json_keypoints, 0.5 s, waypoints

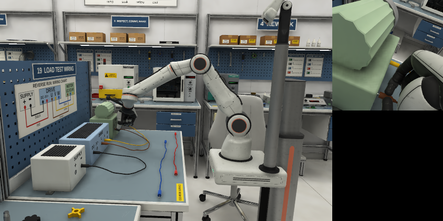R 732 -208 48, 30 -1 -95, 2 -100 1, 0, tips 24 53 154, 26 78 157, 9 64 89, -14 61 79, -31 60 72. Base. Camera 357 1267 467, 6 -98 -19, -100 -6 2
{"arm": {"points": [695.2, -207.5, 161.9, 731.4, -198.2, 47.4, 731.8, -218.2, 47.6], "thumb": [23.6, 53.1, 154.2], "index": [26.2, 77.5, 156.9], "middle": [9.1, 64.0, 89.2], "ring": [-14.3, 61.3, 78.8], "little": [-31.5, 59.6, 71.6]}, "base": [0.0, 0.0, 0.000]}

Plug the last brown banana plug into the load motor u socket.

{"arm": {"points": [703.8, -205.7, 161.9, 740.0, -196.3, 47.5, 740.5, -216.3, 47.7], "thumb": [28.8, 76.3, 141.3], "index": [30.5, 55.6, 142.6], "middle": [9.1, 64.0, 89.3], "ring": [-14.4, 61.6, 78.7], "little": [-30.8, 59.5, 71.6]}}
